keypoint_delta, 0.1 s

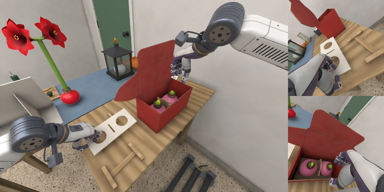R 146 238 410, 0 100 0, -31 0 95, 51, tips 15 14 124, 21 79 126, 4 80 125, -13 80 121, -28 81 109. L -226 464 234, -2 100 2, -69 0 -73, 10, tips 18 -29 107, 18 -64 108, 6 -44 64, -10 -42 58, -22 -41 52. Base. Head -4 40. Camera 1297, 0 64 77, 100 0 0

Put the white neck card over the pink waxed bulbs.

R500500500t500500500i500500500m500500500r500500501l500500500 L500495500507500508493500493t500498499i501504498m500500500r500500500l500500500 B500500500 E500499
